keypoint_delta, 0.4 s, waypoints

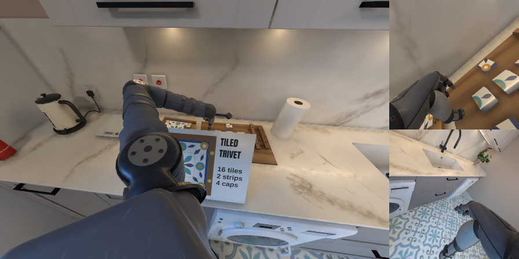R 521 323 -330, 0 100 0, 91 0 41, 96, tips 15 -12 123, 21 106 124, 4 106 125, -13 107 122, -28 104 102. L 98 539 625, -1 99 10, -19 10 -98, 35, tips 15 -13 124, 15 -81 126, 6 -43 74, -10 -40 66, -22 -39 60. Base. Head 66 43. Camera 601, 0 68 73, 100 0 0

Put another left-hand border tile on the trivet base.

R500500500 L632514475460491486454502478t500500500m500500499r500500500l500500500 B500500500
